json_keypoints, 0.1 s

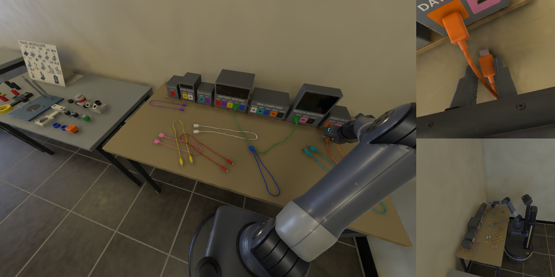R 632 -285 19, 49 -7 -87, -13 -99 1, 24. Base. Camera 12 176 593, 58 19 -79, 31 -95 0
{"arm": {"points": [572.8, -277.0, 123.7, 634.4, -263.7, 19.2, 628.6, -307.2, 19.5]}, "base": [0.0, 0.0, 0.000]}

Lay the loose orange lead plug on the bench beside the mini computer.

{"arm": {"points": [572.6, -277.4, 123.9, 632.7, -276.0, 19.5, 630.1, -295.9, 19.6]}, "base": [-0.1, 0.0, 0.000]}
